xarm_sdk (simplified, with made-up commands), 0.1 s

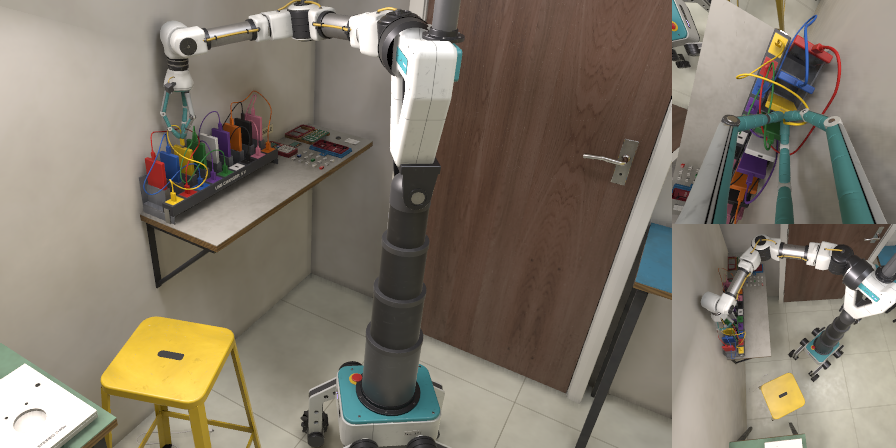R 618 -464 1042, 6 0 -100, 76 -65 4, 0, tips 0 -6 200, 5 3 200, -6 5 199. Base. Camera 324 1204 1737, -10 -85 -52, -100 9 4
arm.set_servo_cartesian([617.8, -463.6, 1042.3, 177.6, -2.2, 49.3])
arm.set_gripper_position(2)
arm.move_thumb(0.0, -6.4, 199.8)
arm.move_index(5.1, 3.1, 200.1)
arm.move_middle(-5.6, 4.7, 199.5)
base.move(0.0, 0.0, 0.0)

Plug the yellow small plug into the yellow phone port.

arm.set_servo_cartesian([617.4, -463.9, 1038.8, 177.0, -2.1, 48.8])
arm.set_gripper_position(48)
arm.move_thumb(0.0, 7.6, 194.7)
arm.move_index(-12.9, -7.8, 192.1)
arm.move_middle(10.2, -6.2, 192.4)
base.move(0.2, 0.0, 0.0)
